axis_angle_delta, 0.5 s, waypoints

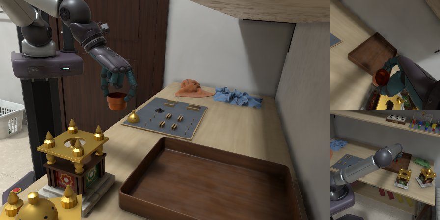R 659 132 257, 1 0 -100, 76 65 1, 52, tips 14 11 124, 24 78 125, 6 78 125, -10 42 56, -22 41 51. Camera 1263 -113 472, -77 52 -37, 53 84 8

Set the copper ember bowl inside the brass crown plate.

position: 4.0 -12.1 -0.3; rotation: 0.28 -0.25 -0.93 0.5; gripper: 3.7; thumb: 0.2 1.3 -0.1; index: -0.1 -0.7 -0.1; middle: 0.0 -0.6 -0.1; ring: 0.1 -0.1 0.1; little: 0.1 -0.1 0.1
